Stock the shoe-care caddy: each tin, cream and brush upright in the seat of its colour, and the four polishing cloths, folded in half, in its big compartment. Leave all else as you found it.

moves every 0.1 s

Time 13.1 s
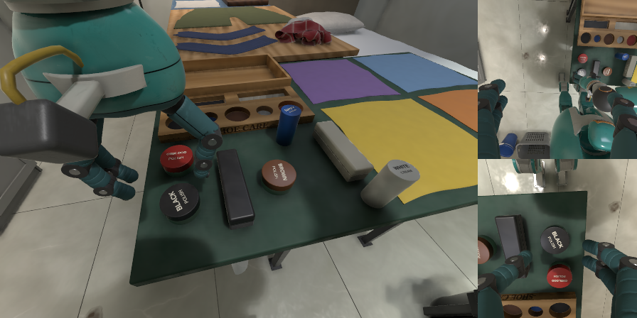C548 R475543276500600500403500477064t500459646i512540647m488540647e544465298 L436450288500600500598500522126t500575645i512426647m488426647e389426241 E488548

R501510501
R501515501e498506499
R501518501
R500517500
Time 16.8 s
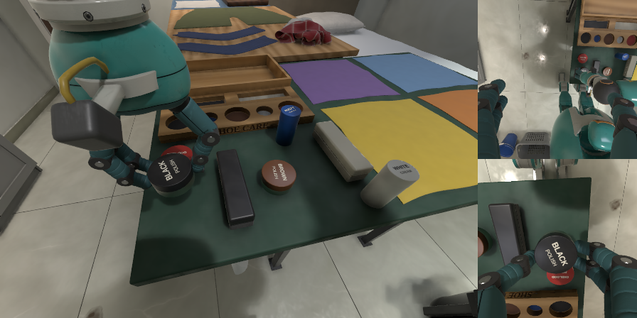C548 R478544287500600499402500479043t500467646i512529647m488526647e549465302 L440448294500600500598500520126t500575645i512426647m488426647e393424248 E488548

R491497539e497496500
R491500543
R490500543
R490500542
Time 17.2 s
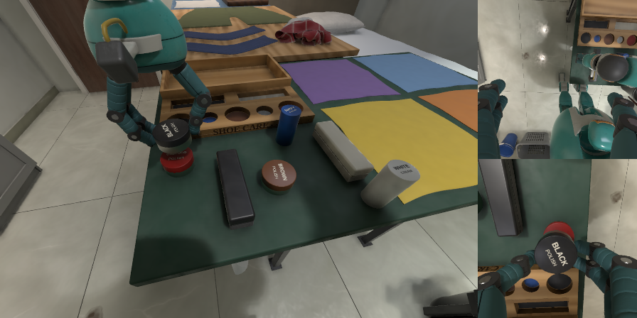C548 R470545300500600499403500477043t500467646i512529647m488526647e543466298 L436450288500600500598500522126t500575645i512426647m488426647e389426241 E488548

R490500542
R491500541
R492500537
R494502529
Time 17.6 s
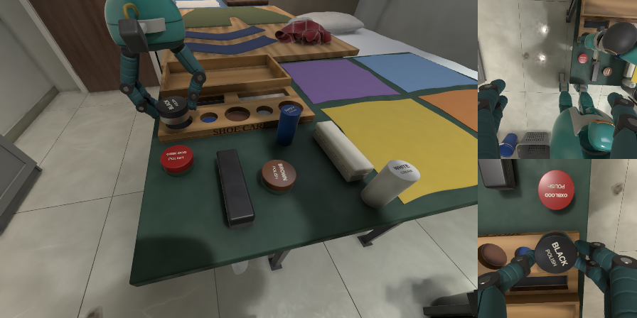C548 R467545315500600499403500477043t500467646i512529647m488526647e537469296 L436450288500600500598500522126t500575645i512426647m488426647e389426241 E488548

R496505520
R497508512
R498509507
R499510503
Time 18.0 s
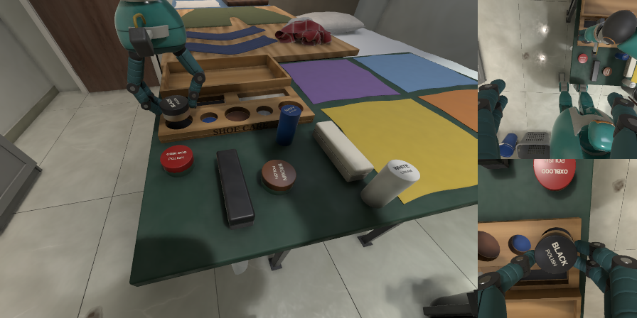C548 R465549322500600499403500477043t500467646i512529647m488526647e533472295 L436450288500600500598500522126t500575645i512426647m488426647e389426241 E488548

R500510501
R500506500
hold
hold
R499502501
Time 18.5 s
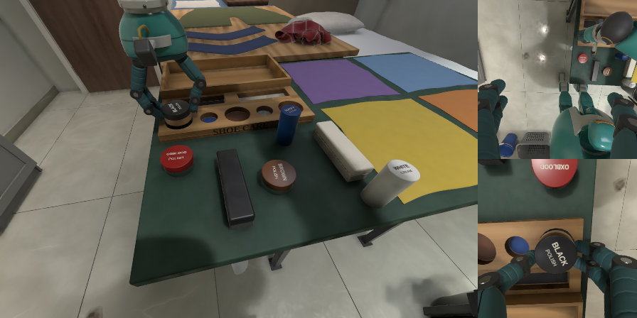C548 R465551322500600500403500477043t500467646i512529647m488526647e532474294 L436450288500600500598500522126t500575645i512426647m488426647e389426241 E488548

R499504502
R499506501
R499506500
R500506500
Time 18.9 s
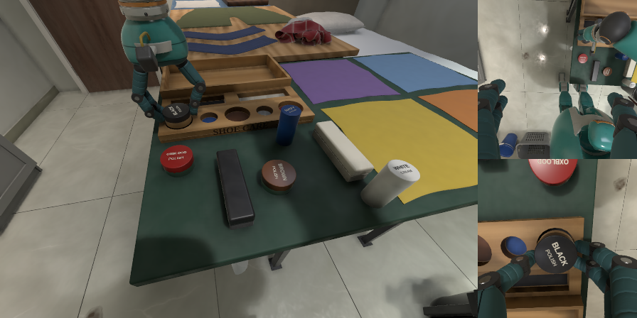C548 R465553322500600500403500477043t500467646i512529647m488526647e531475294 L436450288500600500598500522126t500575645i512426647m488426647e389426241 E488548

R500505500
R500505500e497499499
R500505499e497499499
Re499502500
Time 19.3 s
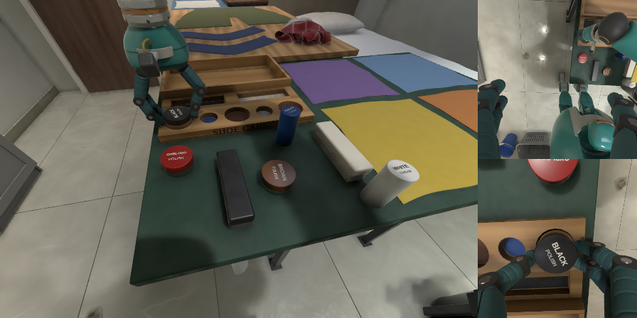C548 R469553328500600500402500479043t500467646i512529646m488526647e535474297 L440448294500600500598500520126t500575645i512426647m488426647e393424248 E488548

hold
hold
hold
R500503499t500511498i500492499m500492498
R500502499t500504500i500497500m500497500
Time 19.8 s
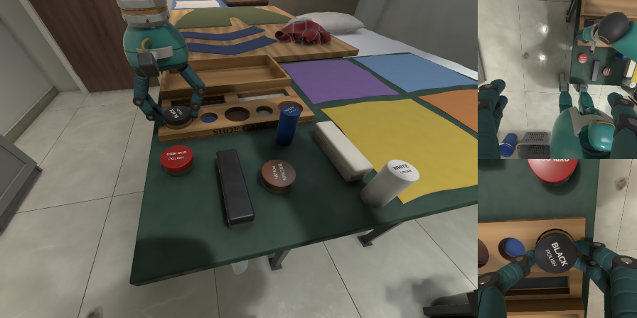C548 R469553328500600500402500479043t500467646i512529646m488525647e535474298 L440449294500600500598500520126t500575645i512426647m488426647e393424248 E488548

R500500500t500499500i500501500m500501500
R500499500t500498500i500502500m500502500
Rt500497500i500503500m500504500
Rt500496500i500504500m500505500
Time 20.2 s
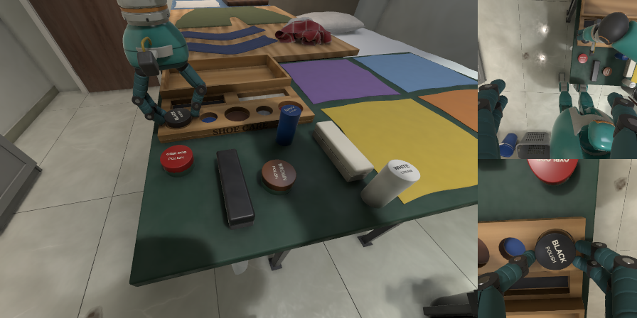C548 R465554322500600500403500477048t500464646i512531646m488527647e531475294 L436450288500600500598500522126t500575645i512426647m488426647e389426241 E488548

Rt500492500i500509500m500513500
Rt500496500
hold
Ri500503500
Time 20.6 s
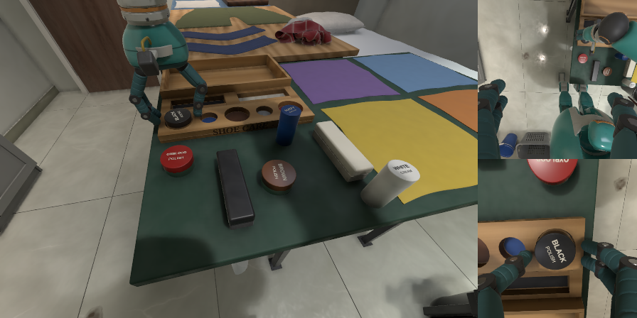C548 R465554322500600500403500477063t500458646i512538646m488539647e531475294 L436450288500600500598500522126t500575645i512426647m488426647e389426241 E488548

hold
hold
R500495500
R501489499
R501482497
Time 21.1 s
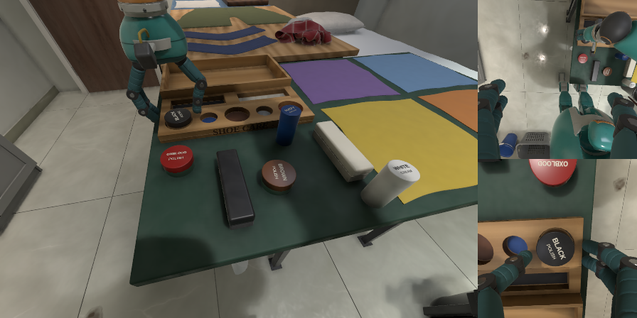C548 R465551322500600500403500477064t500459646i512540647m488540647e532474294 L436450288500600500598499522126t500575645i512426647m488426647e389426241 E488548

R502480494
R503485483
R506492470
R508496462e517490506
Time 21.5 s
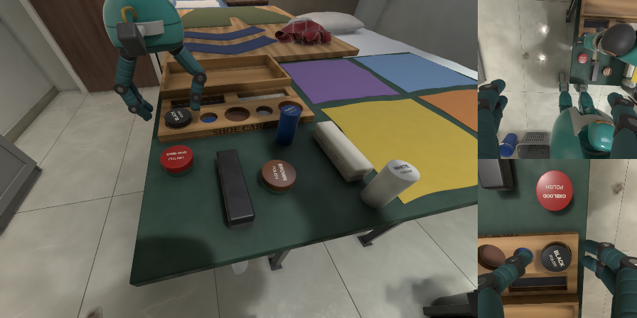C548 R467545313500600500403500477064t500459646i512540647m488540647e537469296 L436450288500600500598499522126t500575645i512426647m488426647e389426241 E488548

R508498460e514490504
R507501464
R506503471
R504506479
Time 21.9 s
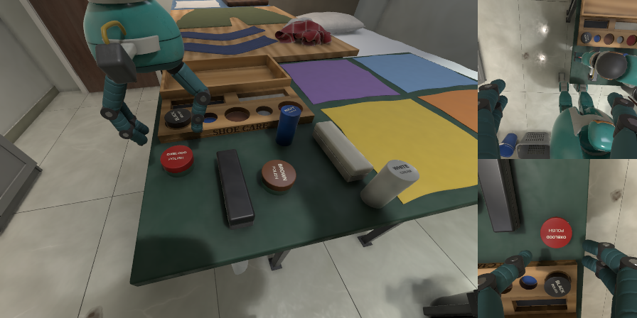C548 R474544304500600500402500479064t500459646i512540647m488540647e546465302 L440448294500600500598499520126t500575645i512426647m488426647e393424248 E488548

R502507487
R501509494
R500510498
hold
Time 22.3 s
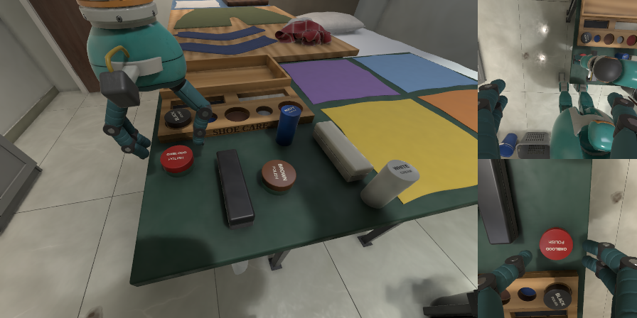C548 R470549296500600500403500477064t500459646i512540647m488540647e542469298 L436450288500600500598500522126t500575645i512426647m488426647e389426241 E488548

R500502501
hold
hold
R500505500
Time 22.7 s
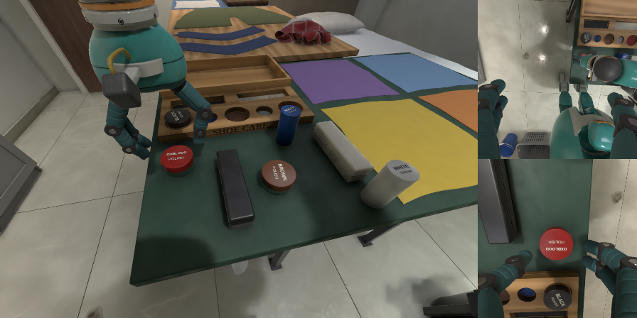C548 R470550296500600500403500477064t500459646i512540647m488540647e542469298 L436450288500600500598500522126t500575645i512426647m488426647e389426241 E488548

R500510500
R500512500
R500512500
R500511500
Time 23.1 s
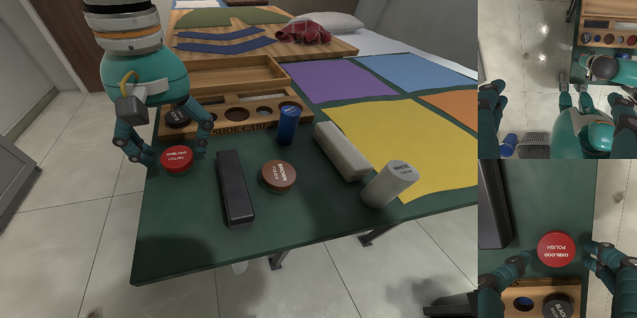C548 R470555296500600499403500477064t500459646i512540647m488540647e541472297 L436450288500600500598500522126t500575645i512426647m488426647e390426241 E488548

R500510500
hold
R500502500
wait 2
Rt500505500i500495500m500495500
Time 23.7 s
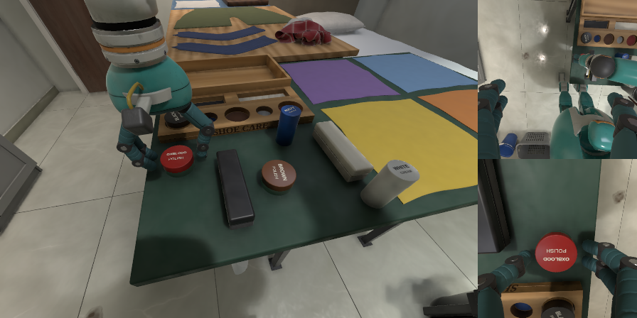C548 R470557296500600500403500477064t500459646i512540647m488540647e541474297 L436450288500600500598500522126t500575645i512426647m488426647e389426241 E488548

hold
Rt500505500i500495500m500495500
Rt500505500i500495500m500495500
Rt500505500i500495500m500495500
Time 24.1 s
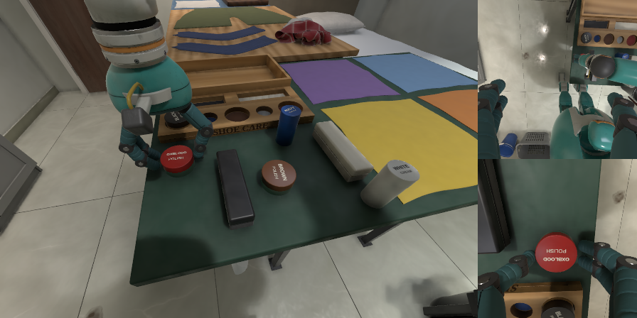C548 R470557296500600500403500477052t500465646i512534647m488534647e541474297 L436450288500600500598500522126t500575645i512426647m488426647e389426241 E488548

Rt500505500i500495500m500495500
Rt500501500i500495500m500495500
Ri500499500m500495500
Rm500494500
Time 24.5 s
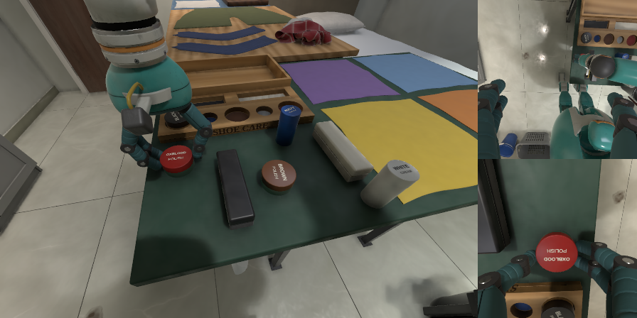C548 R470557296500600500403500477046t500466646i512531647m488528647e541474297 L436450288500600500598500522126t500575645i512426647m488426647e389426241 E488548

Ri500501500m500495500
Rt500502500i500499500m500499500
Rt500508498i500495499m500496499
Rt500513497i500491498m500493498
Rt500515496i500489498m500490497
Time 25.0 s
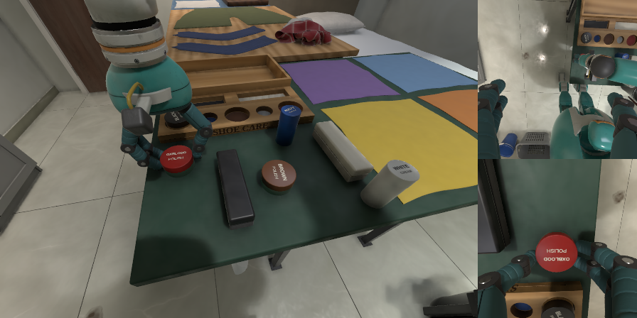C548 R470557296500600500403500477045t500467646i512531647m488527647e541474297 L436450288500600500598500522126t500575645i512426647m488426647e389426241 E488548

Rm500490497
Rt500514497i500489498m500489497
hold
hold
R500495500
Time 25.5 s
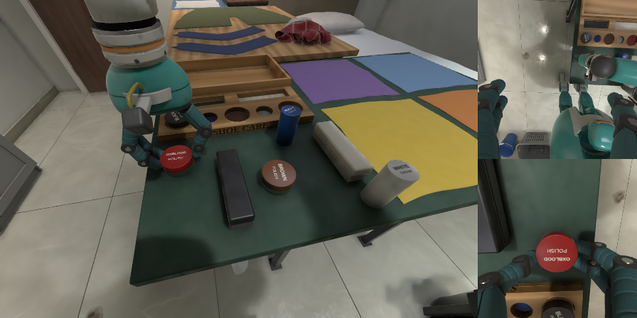C548 R470557296500600500403500477043t500468645i512530647m488526647e541474297 L436450288500600500598500522126t500575645i512426647m488426647e389426241 E488548

R500488500
R500481502
R502478504e503484503
R507480512
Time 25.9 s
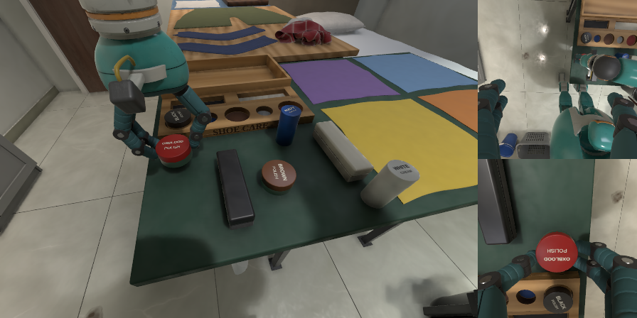C548 R470551297500600500403500477043t500468645i512530647m488526647e542469298 L436450288500600500598499522126t500575645i512426647m488426647e389426241 E488548

R512485521
R517491530
R521496535
R522499538
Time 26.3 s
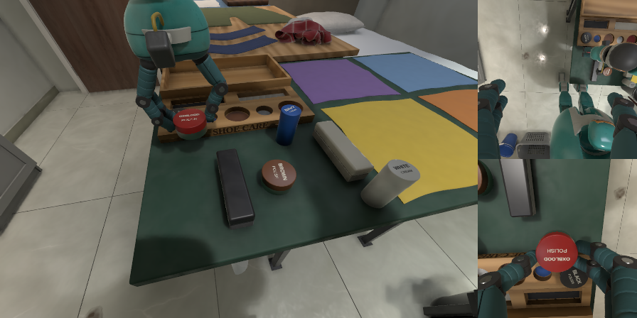C548 R477545309500600500403500477043t500468645i512530647m488526647e549467299 L436450288500600500598499522126t500575645i512426647m488426647e389426241 E488548

R523499538
R526499534
R529499529e519497501
R535500522e525495500
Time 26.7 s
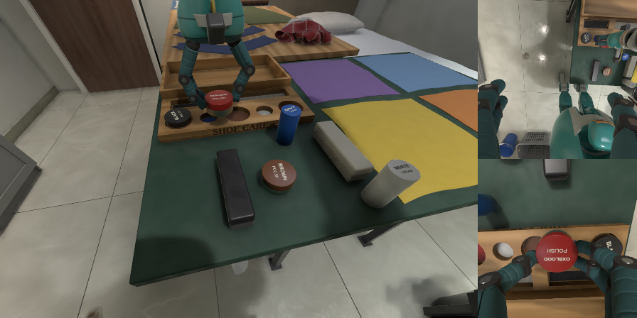C548 R488545324500600499403499477043t500468645i512530647m488526647e556467300 L436450288500600500598499522126t500575645i512426647m488426647e389426241 E488548

R540501516
R542501512
R542501512
R541500512
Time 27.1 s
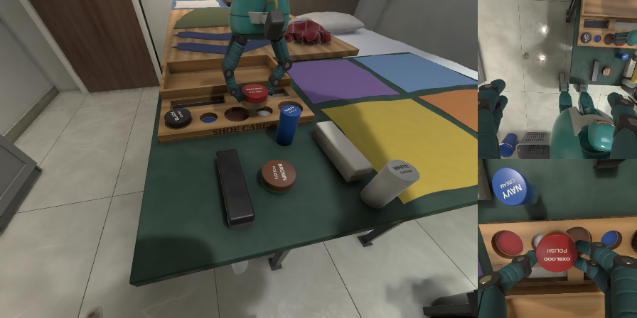C548 R505545330499600500403499477043t500468645i512530647m488526647e570466299 L436450288500600500598499522126t500575645i512426647m488426647e389426241 E488548

R540501511
R534502509e523496495
R528504508500500499500
R520505506
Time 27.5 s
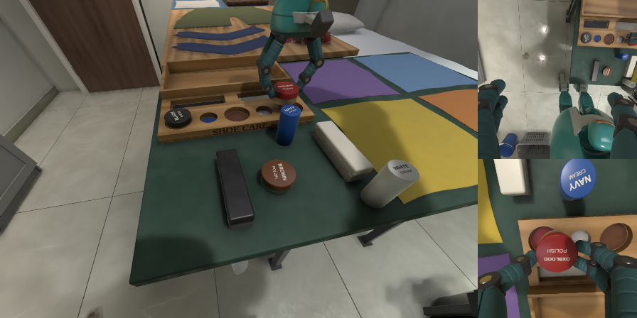C548 R520546334500600500403500477043t500468645i512530647m488526647e581465297 L436450288500600500598499522126t500575645i512426647m488426647e389426241 E488548

R513506504
R507507502
R502508501
R500506500
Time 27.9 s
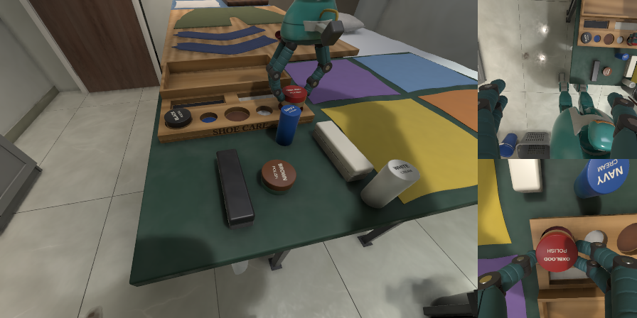C548 R524549336500600500403500477043t500468645i512530647m488526647e583466296 L436450288500600500598500522126t500575645i512426647m488426647e389426241 E488548

hold
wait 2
R500501500
R499503500
R499505500
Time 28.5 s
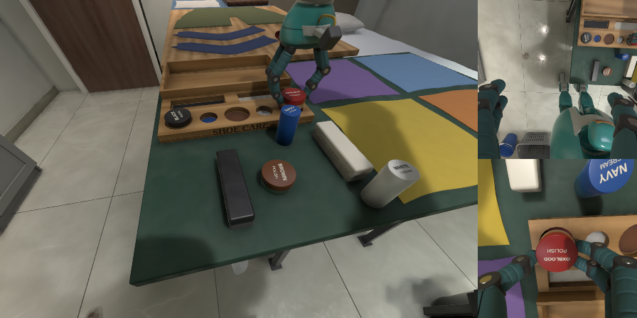C548 R524551335500600500403500477043t500468645i512530647m488526647e582467296 L436450288500600500598500522126t500575645i512426647m488426647e389426241 E488548

R500505500
R500504500
R500504500
R500504500
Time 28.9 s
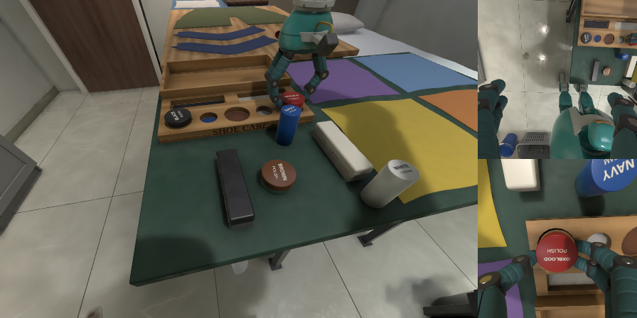C548 R524553335500600500403500477043t500468645i512530647m488526647e582468296 L436450288500600500598500522126t500575645i512426647m488426647e389426241 E488548

R500504500
hold
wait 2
Rt500507499i500494499m500494499
Rt500499500i500499500m500499500
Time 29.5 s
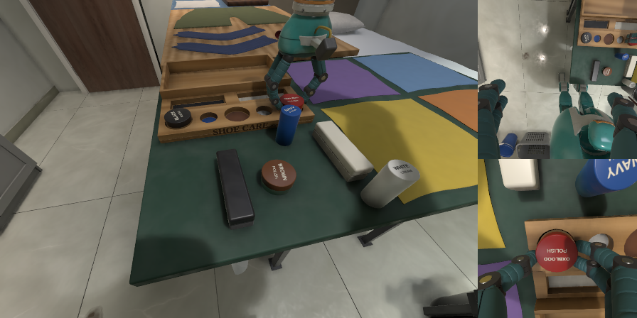C548 R524554336500600500403500477043t500468645i512530647m488526647e582469296 L436450288500600500598500522126t500575645i512426647m488426647e389426241 E488548

Rt500499500i500502500m500502500
R500500500t500498500i500503500m500503500
Rt500497500i500504500m500504500
Rt500493500i500508500m500511500
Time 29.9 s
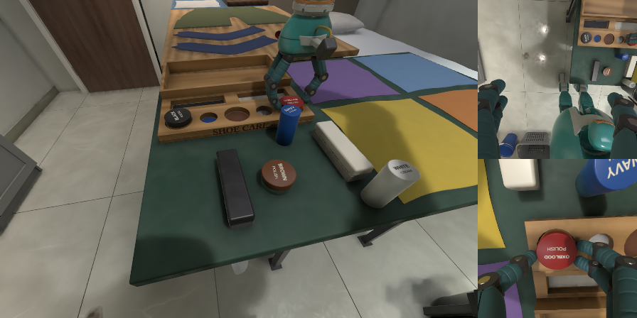C548 R524554336500600500403500477050t500464646i512533647m488530647e582469296 L436450288500600500598500522126t500575645i512426647m488426647e389426241 E488548

Rt500494500i500506500
Rt500497500
Rt500499500i500502500
hold
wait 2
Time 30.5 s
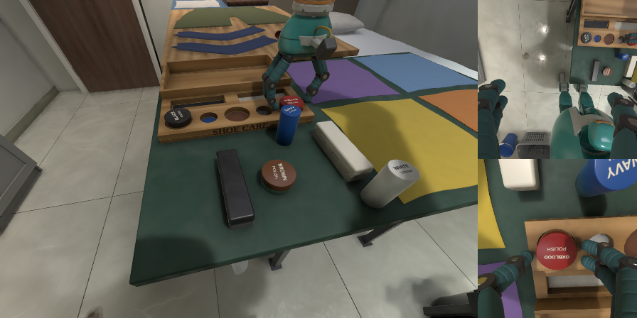C548 R524554336500600500403500477061t500460646i512539647m488539647e582469296 L436450288500600500598500522126t500575645i512426647m488426647e389426241 E488548

R500495500
R500489500
R500481500
R500475499
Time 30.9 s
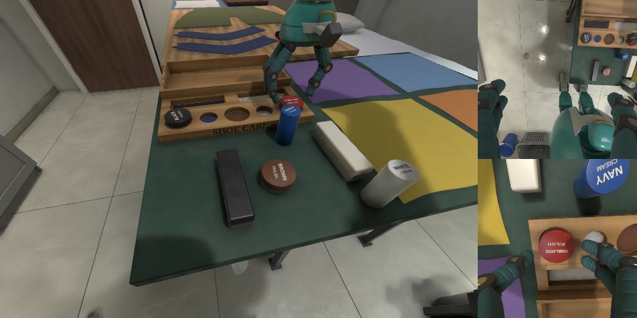C548 R524548335500600500403500477061t500460646i512539647m488539647e583467296 L436450288500600500598500522126t500575645i512426647m488426647e389426241 E488548

R500471497e505481499
R498471492
R495478481
R491487470
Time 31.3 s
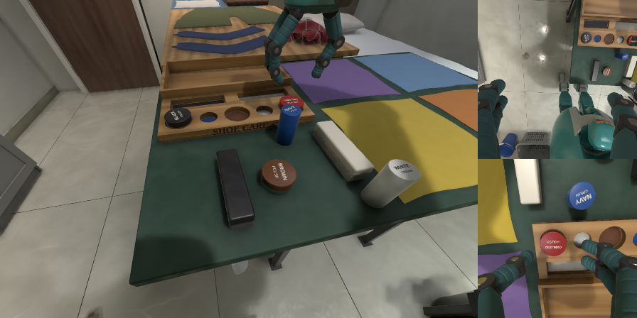C548 R523538331500600500403500477061t500460646i512539647m488539647e585459295 L436450288500600500598499522126t500575645i512426647m488426647e389426241 E488548

R489495463
R488498460
R488499459
R488499458e499494499
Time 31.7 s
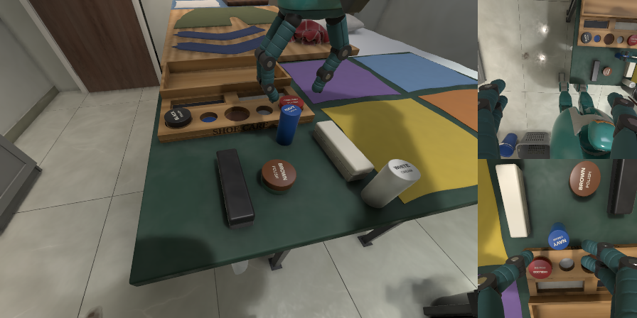C548 R517536312500600500403500477061t500460646i512539647m488539647e587458294 L436450288500600500598499522126t500575645i512426647m488426647e389426241 E488548

R488499458
R488499459
R489501461
R490501466
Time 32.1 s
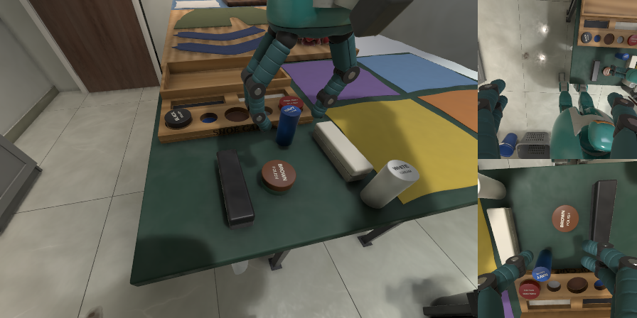C548 R517535300500600500402500479061t500460646i512539647m488539647e589455298 L440449294500600500598500520126t500575645i512426647m488426647e393424248 E488548

R492504475
R495509484
R497514491
R498517495500500501500
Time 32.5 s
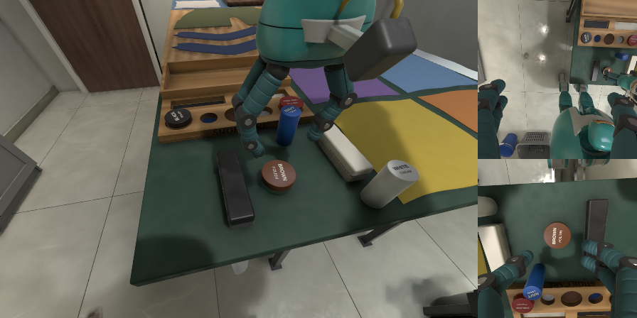C548 R515539293500600500402500479062t500460646i512539647m488539647e586458299 L440448294500600500598500520126t500575645i512426647m488426647e393424248 E488548

R499519498
R500520499
R500516500
R500511500
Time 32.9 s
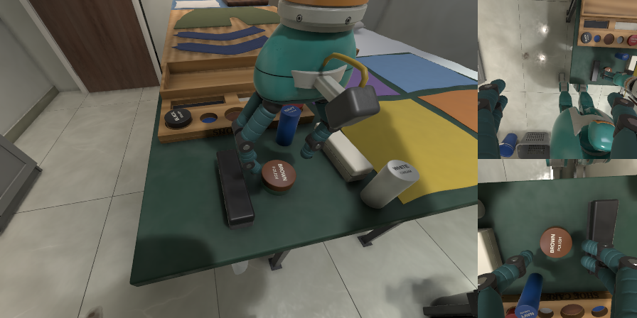C548 R511548288500600500403500477062t500460646i512539647m488539647e581465296 L436450288500600500598500522126t500575645i512426647m488426647e389426241 E488548

R500506501e498500501
hold
R500500500
hold
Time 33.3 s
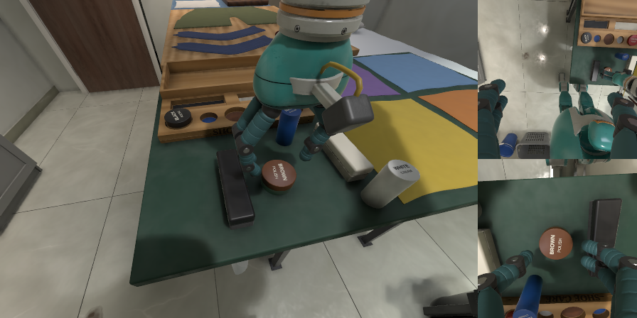C548 R511549288500600500403500477062t500460646i512539647m488539647e581465297 L436450288500600500598500522126t500575645i512426647m488426647e389426241 E488548

R500501500
R500505500
R500509500
R500512500
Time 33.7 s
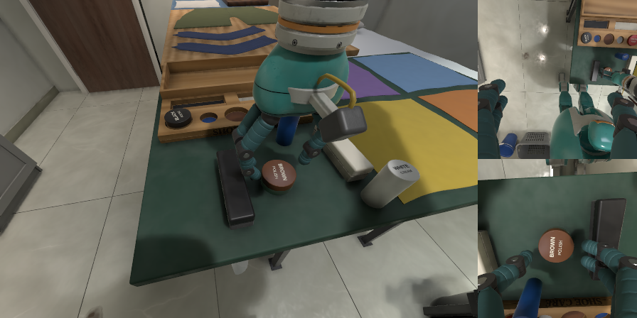C548 R511551288500600500403500477062t500460646i512539647m488539647e581466297 L436450288500600500598500522126t500575645i512426647m488426647e389426241 E488548

R500513500
R500512500
R500510501
R500506501
